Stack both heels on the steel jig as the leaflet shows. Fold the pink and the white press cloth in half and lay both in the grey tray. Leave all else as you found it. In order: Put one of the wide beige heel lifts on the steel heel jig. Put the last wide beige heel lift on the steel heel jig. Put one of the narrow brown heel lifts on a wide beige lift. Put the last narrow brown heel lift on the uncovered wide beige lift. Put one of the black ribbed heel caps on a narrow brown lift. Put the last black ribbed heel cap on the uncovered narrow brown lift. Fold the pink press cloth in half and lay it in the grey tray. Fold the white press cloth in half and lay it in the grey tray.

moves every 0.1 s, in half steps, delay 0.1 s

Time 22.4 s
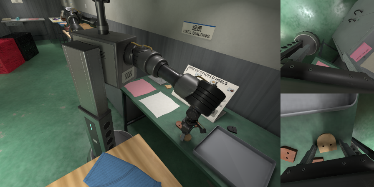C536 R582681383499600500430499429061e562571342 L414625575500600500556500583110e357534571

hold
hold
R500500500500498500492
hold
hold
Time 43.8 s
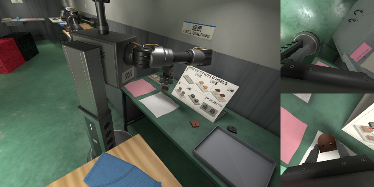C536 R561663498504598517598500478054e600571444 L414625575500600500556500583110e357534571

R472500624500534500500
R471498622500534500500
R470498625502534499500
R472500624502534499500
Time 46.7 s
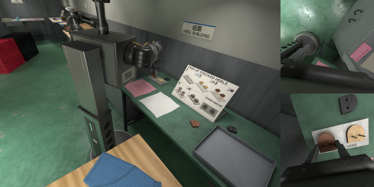C536 R545669573514599510558500419054e535580509 L414625575500600500556500583110e357534571

hold
R500508500
R500516500
R500520500
R500518500
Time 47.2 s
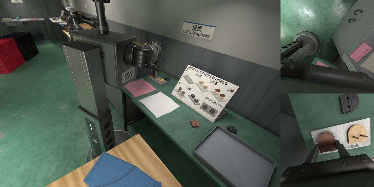C536 R545671573514599510558500419054e534581509 L414625575500600500556500583110e357534571

R500514500
R500510500500500500521
hold
hold
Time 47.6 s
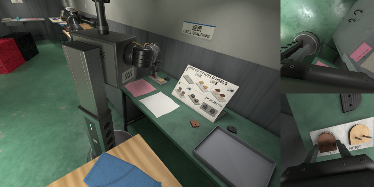C536 R545674573514599510558500419067e531584510 L414625575500600500556500583110e357534571

hold
R502496499
R502478499
R503456495500500500504
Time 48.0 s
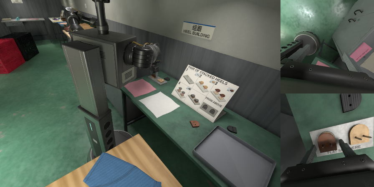C536 R545672573514599510558499419075e533582510 L414625575500600500556500583110e357534571

R511442473501502502500
R523440445500506503500
R536460414500508503500
R544486392497508503500e623474433
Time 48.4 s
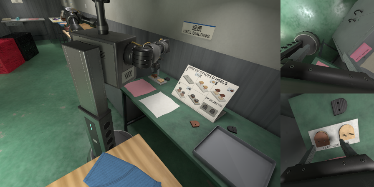C536 R549661563514599510556500417079e555573502 L414625575500600500556500583110e357534571

R548500378495510504500e616476423
R546504377497512505500e605478420
R546504377497512505500e592474420
R546504377495510504500
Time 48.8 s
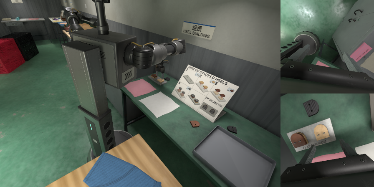C536 R557661541513599508550501413079e572569489 L414625575500600500556500583110e357535571

R547506374495510504500
R547506374497512505500
R548504375497512505500
R548504378495510504500
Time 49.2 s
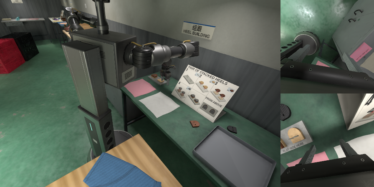C536 R568662512510599505542501409079e592567464 L414625575500600500556500583110e357534571

R546504377497510503500e551496389
R545504378498512504500e545494381
R546504380498512504500
R546504380497510505500
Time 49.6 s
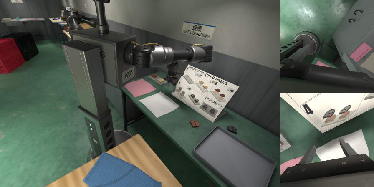C536 R577663486508600504535501406079e601567439 L414625575500600500556500583110e357534571

R546502380498510504500
R546502377498510504500
R545502378497510503500
R545504381497512503500
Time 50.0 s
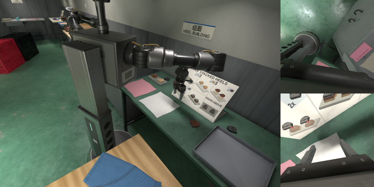C536 R585663464505600502529501404079e603567416 L414625575500600500556500583110e357534571

R547504381498512504500
R547502381498510504500
R546502380500510503500
R543502382500510503500
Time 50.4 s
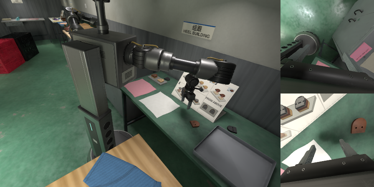C536 R596664435503600501520500402079e595567381 L414625575500600500556500583110e357534571

R543502388498510504500
R540502397498510504500e450504420
R532502419498508501500
R523500443500506500500
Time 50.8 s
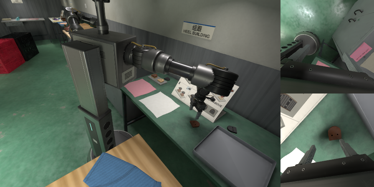C536 R603664415500600501514500401079e586567366 L414625575500600500556500583110e357534571

R512500467
R504500486
R502500499
hold
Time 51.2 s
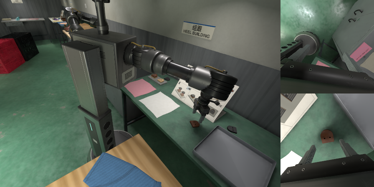C536 R605664409500600501512501401079e582568360 L414625575500600500556500583110e357534571

hold
hold
hold
R500520500498502501500
R500542500
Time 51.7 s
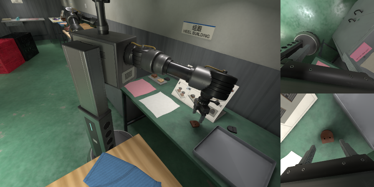C536 R605665409500600501512500401079e582568360 L414625575500600500556500583110e357534571

R500558500500504500500
R500560500
R500552500
R500540500500500500468
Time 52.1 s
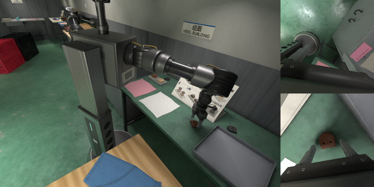C536 R605678409500600500510500400079e587569366 L414625575500600500556500583110e357534571

R499522498
R498510501
hold
R500500500
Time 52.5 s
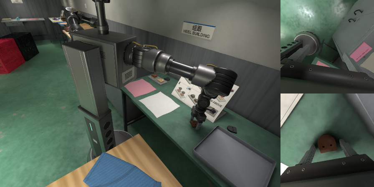C536 R605681409500600500510500400079e588569368 L414625575500600500556500583110e357534571

hold
hold
hold
hold
